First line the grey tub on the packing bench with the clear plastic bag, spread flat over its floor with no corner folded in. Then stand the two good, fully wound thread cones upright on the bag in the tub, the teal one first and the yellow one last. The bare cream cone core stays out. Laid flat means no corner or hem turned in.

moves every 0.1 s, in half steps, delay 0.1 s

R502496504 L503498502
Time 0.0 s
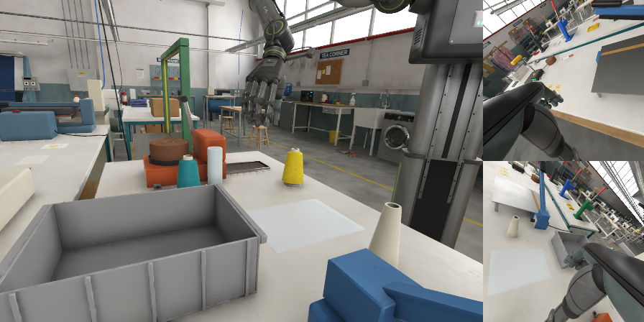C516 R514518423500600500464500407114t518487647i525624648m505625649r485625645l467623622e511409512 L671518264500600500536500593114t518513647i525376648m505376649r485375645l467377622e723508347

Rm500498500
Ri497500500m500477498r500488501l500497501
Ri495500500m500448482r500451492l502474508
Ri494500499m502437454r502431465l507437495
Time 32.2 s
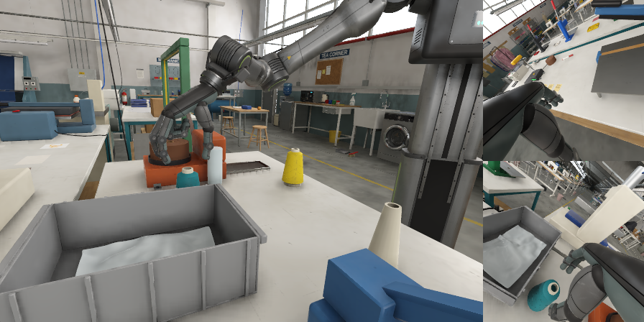C516 R464537391500600500409500459073t517510648i528601649m508602649r488548579l475546571e519486484 L671518264500600500536500593114t518513647i525376648m505376649r485375645l467377622e723508347

R508522503
R509546504502500501500
R511572506
R506580505
R505576504500500500500
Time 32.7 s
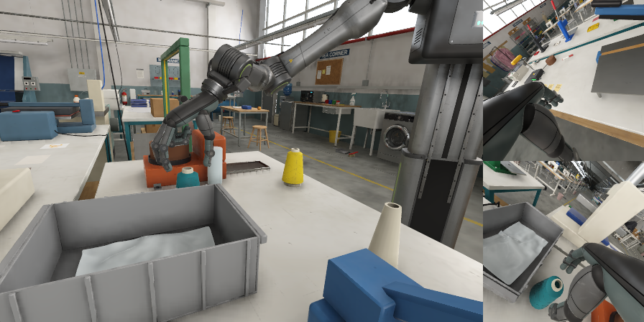C516 R464543391500600500409500459073t517510648i528601649m508602649r488548579l475546571e522489483 L671518264500600500536500593114t518513647i525376648m505376649r485375645l467377622e723508347

R504562501
R504538501
R504518501
hold
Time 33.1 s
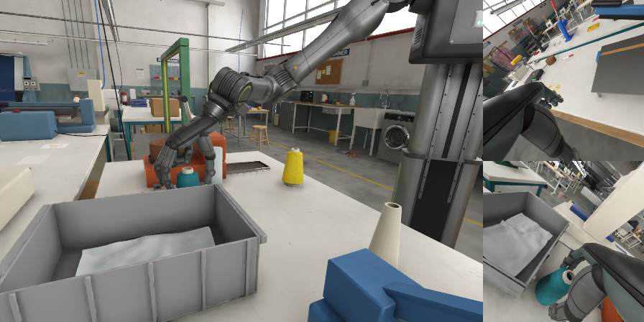C516 R465555392500600501409500459073t517510648i528601649m508602649r488548579l475546571e526496481 L671518264500600500536500593114t518513647i525376648m505376649r485375645l467377622e723508347

Rt500503500i500498500m500498500
Rt500507500i500494500m500495500
hold
Rt500505500i500495500m500495500
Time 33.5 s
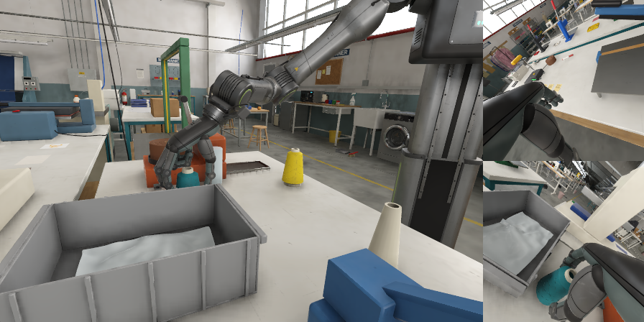C516 R465556392500600500409500459065t518515648i528597649m508598649r488548579l475546571e527496481 L671518264500600500536500593114t518513647i525376648m505376649r485375645l467377622e723508347

Rt500504500i500495500m500495500
Ri500495500m500495500
Rt500503500i500500501m500495500
Rt500504500i500501500m500495500
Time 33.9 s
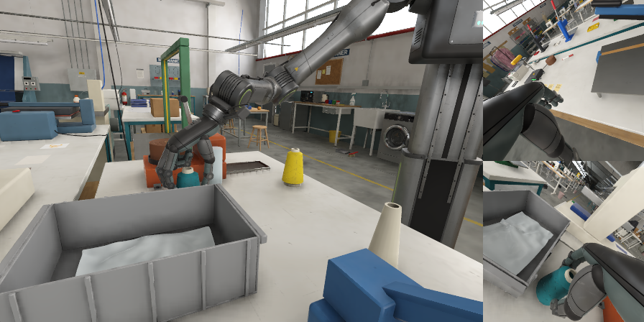C516 R465556392500600500409500459056t518519648i528592649m508593649r488548579l475546571e527496481 L671518264500600500536500593114t518513647i525376648m505376649r485375645l467377622e723508347

Rt500504500m500495500
Rt500504500i500501500m500499500
Rt500504500m500501500
Rt500500499i500499500m500499500
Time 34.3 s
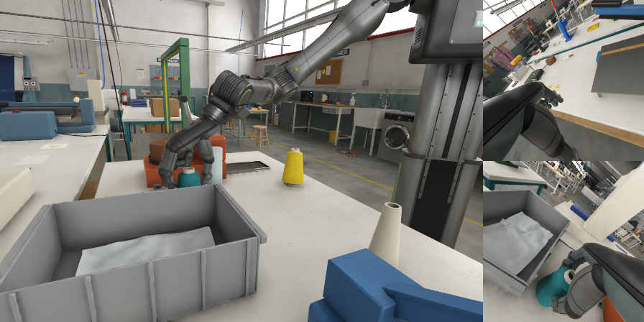C516 R465556392500600500409500459050t518523648i528594649m508589649r488548579l475546571e527496481 L671518264500600500536500593114t518513647i525376648m505376649r485375645l467377622e723508347

Rt501507499i500495500m500495499r500500499l500500499
Rt501515497i499491499m499491498r500500496l500500497
Rt502521496i499490499m499489497l501500497
Rr500500496l501501497
Rt501521496i499490499m500488497r500500497l501501497
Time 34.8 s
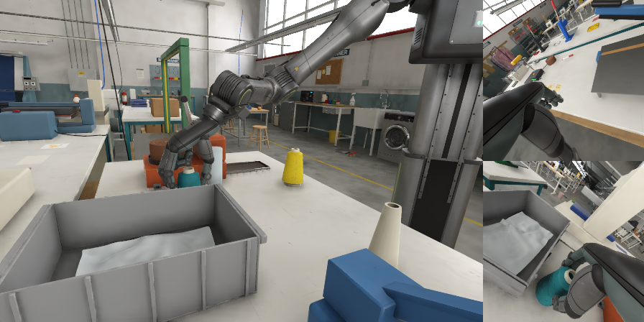C516 R465556392500600500409500459045t518526648i528590649m507587649r488548575l475547568e527496481 L671518264500600500536500593114t518513647i525376648m505376649r485375645l467377622e723508347

Ri499490498r500500497l501501497
Rr500501497l500501497
Rr500501497l500500497
hold
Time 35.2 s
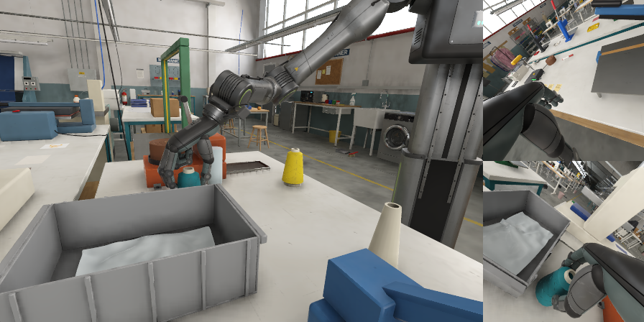C516 R465556392500600500409500459044t518526648i528590649m507586649r488548571l475548564e527496481 L671518264500600500536500593114t518513647i525376648m505376649r485375645l467377622e723508347

R502484501t501521495r500501497l500501498
R502462501
R502430501
R502400501r499502499l500501499
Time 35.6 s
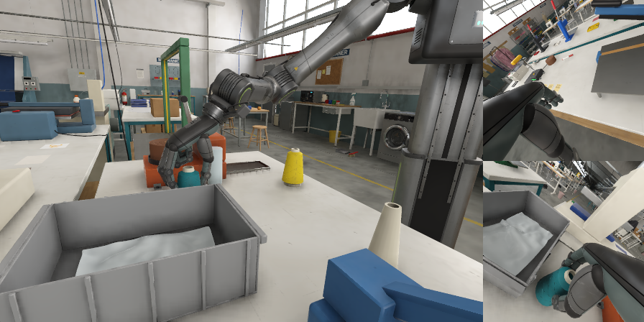C516 R465554392500600500409500459044t518526648i528590649m507586649r489549568l474549561e526495481 L671518264500600500536500593114t518513647i525376648m505376649r485375645l467377622e723508347

R504378498
R506368489
R509374464
R514392435
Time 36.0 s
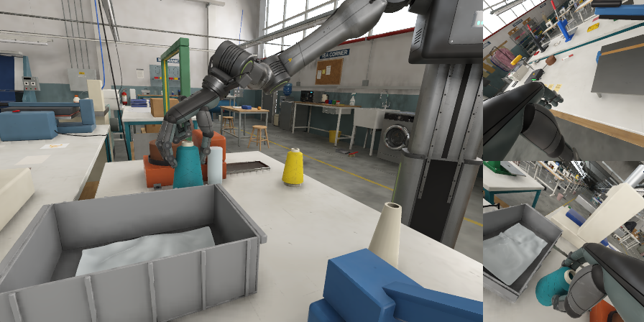C516 R465537391500600500409500459044t518526648i528590649m507586649r488551567l474550561e519486484 L671518264500600500536500593114t518513647i525376648m505376649r485375645l467377622e723508347

R519422404
R522450384
R523474372
R525486366
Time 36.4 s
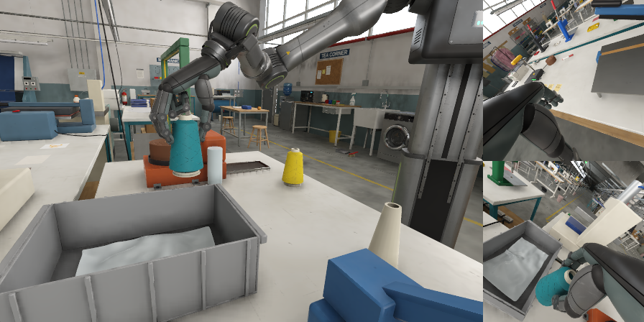C516 R467523375500600500409500459044t518526648i528590649m507586649r488551567l474550561e517486465 L671518264500600500536500593114t518513647i525376648m505376649r485375645l467377622e723508347

R526496372
R526506379
R522518401
R516530432t500521495r500500499
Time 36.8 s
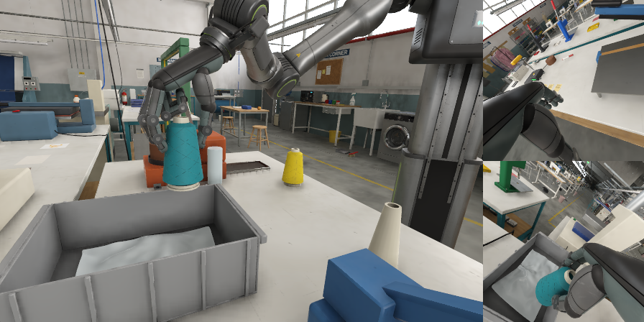C516 R470523355501600501409501459044t518526648i528590649m507586649r488551567l474550561e523491443 L671518263500600500536500593114t518513647i525376648m505376649r485375645l467377622e723508348

R510532463
hold
hold
hold
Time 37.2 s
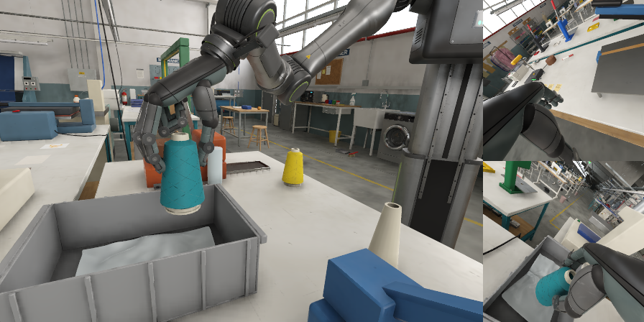C516 R472528348500600501409501459044t517526648i528589649m507587649r488551567l474550560e527493438 L671518264500600500536500593114t518513647i525376648m505376649r485375645l467377622e723508348

hold
hold
R503520502
R503544502
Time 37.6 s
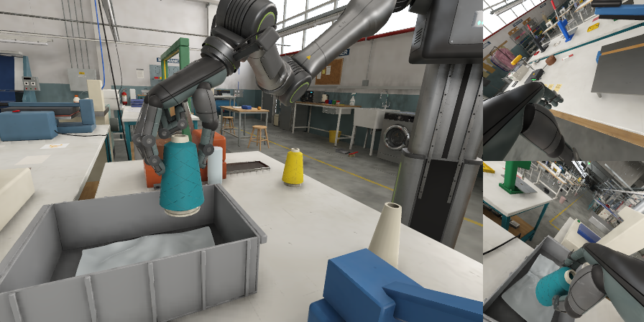C516 R472528348500600500409500459044t517526648i528589649m507587649r488551567l474550560e527494438 L671518264500600500536500593114t518513647i525376648m505376649r485375645l467377622e723508348

R504570505
R504582505
R504580505
R505572504
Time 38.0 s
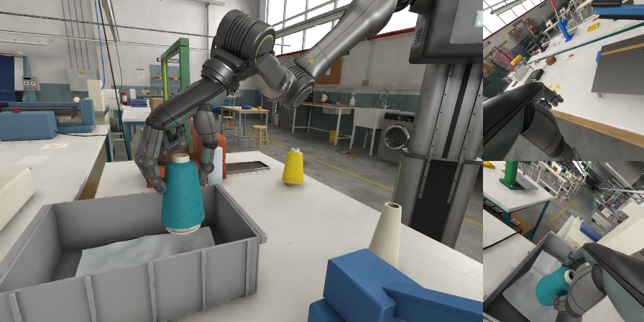C516 R472540348500600501409501459044t517526648i528589649m507587649r488551567l474550560e531498438 L671518264500600500536500593114t518513647i525376648m505376649r485375645l467377622e723508348

R505552504
R503538502
R503528502
R503524502
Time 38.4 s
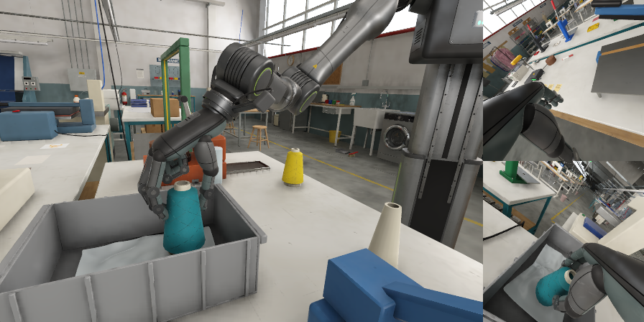C516 R472549348500600501409500459044t517526648i528589649m507587649r488551567l474550560e534501438 L671518264500600500536500593114t518513647i525376648m505376649r485375645l467377622e723508348

R503522502
R503520502
R502514501
Rt501516497i499493499m500491498
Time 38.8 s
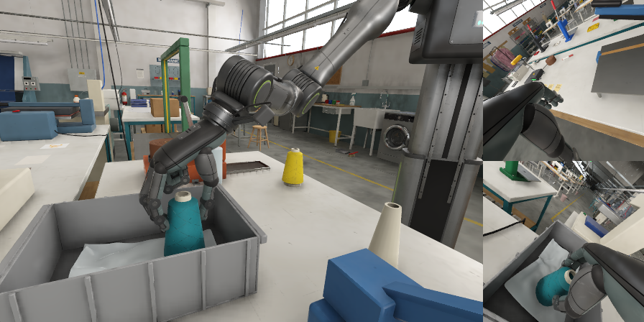C516 R472553348500600500409500459044t517526648i528589649m507587649r488551567l474550560e535502437 L671518264500600500536500593114t518513647i525376648m505376649r485375645l467377622e723508348

Rt500505499i500498500m500497499
R504496501t500499500i500501500m500501500
hold
Ri500501500m500501500
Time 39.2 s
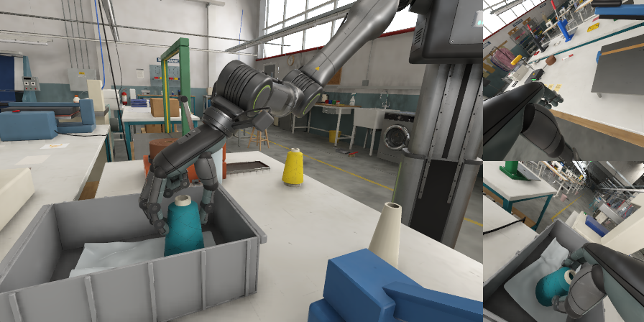C516 R472554348500600500409500459047t517524648i528591649m507588650r488551567l474550560e535502437 L671518264500600500536500593114t518513647i525376648m505376649r485375645l467377622e723508348

Rt500499500i500501500
Rt500497500i500503500m500503500
Rt500492500i500506500m500507500r500499502l501498502
Rt501491500i500508500m500509500r500499505l500499504
